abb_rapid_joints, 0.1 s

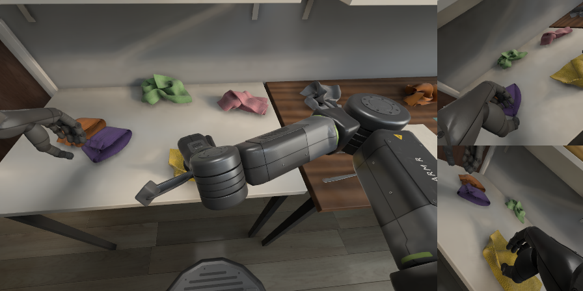R joints 94 19 -88 131 -143 96 -90, 408 37 76, 18 6 -98, 93 30 19, 31, tips 15 24 124, 21 69 125, 4 70 125, -13 70 122, -28 72 109. L joints 90 85 -68 124 85 -65 35, 445 308 132, -3 -17 -99, -98 18 0, 30, tips 15 -24 124, 21 -69 125, 4 -69 125, -13 -70 122, -27 -72 109. Torso joints 174. Base. Head -5 42. Camera 163 -5 467, 61 -7 -79, -9 -100 2
T_ROB_R: MoveAbsJ [93.7,18.6,-88.2,131.3,-142.9,95.8,-89.7], vmax, fine, tool0;
T_ROB_R: g_MoveTo 30.6;
T_ROB_R: Set_thumb [14.7,23.9,123.9];
T_ROB_R: Set_index [20.6,69.4,125.0];
T_ROB_R: Set_middle [4.0,69.6,125.1];
T_ROB_R: Set_ring [-12.8,69.6,121.9];
T_ROB_R: Set_little [-27.7,71.8,108.7];
T_ROB_L: MoveAbsJ [90.3,84.7,-67.5,124.3,84.9,-64.6,34.7], vmax, fine, tool0;
T_ROB_L: g_MoveTo 30.2;
T_ROB_L: Set_thumb [15.2,-24.3,124.2];
T_ROB_L: Set_index [21.1,-69.5,125.1];
T_ROB_L: Set_middle [3.9,-69.5,125.3];
T_ROB_L: Set_ring [-12.9,-70.3,122.1];
T_ROB_L: Set_little [-27.4,-71.8,109.1];
Set_torso [174.0];
Set_base [0.0,0.0,0.0];
Set_head [-5.0,41.9];

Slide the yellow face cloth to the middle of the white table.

T_ROB_R: MoveAbsJ [94.9,15.0,-93.8,132.2,-146.9,102.8,-78.8], vmax, fine, tool0;
T_ROB_R: g_MoveTo 30.9;
T_ROB_R: Set_thumb [15.0,24.2,123.9];
T_ROB_R: Set_index [20.6,69.5,125.0];
T_ROB_R: Set_middle [4.1,69.6,125.0];
T_ROB_R: Set_ring [-12.7,69.7,121.9];
T_ROB_R: Set_little [-27.2,71.3,108.9];
T_ROB_L: MoveAbsJ [90.1,84.7,-67.7,124.3,84.7,-64.4,34.7], vmax, fine, tool0;
T_ROB_L: g_MoveTo 30.4;
T_ROB_L: Set_thumb [14.9,-23.6,124.3];
T_ROB_L: Set_index [21.1,-69.4,125.1];
T_ROB_L: Set_middle [3.9,-69.3,125.3];
T_ROB_L: Set_ring [-12.9,-70.4,122.1];
T_ROB_L: Set_little [-27.1,-71.7,108.9];
Set_torso [175.1];
Set_base [0.0,0.2,0.0];
